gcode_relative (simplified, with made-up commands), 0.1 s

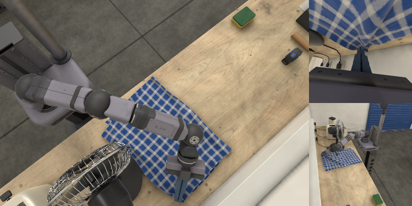R 688 169 46, 52 -58 -62, 75 66 0, 3. Camera 536 183 926, -20 16 -97, 63 78 0

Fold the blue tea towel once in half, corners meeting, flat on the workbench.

G91 G1 X0.0 Y0.0 Z0.0 A0.0 B0.0 C0.0 S5.5
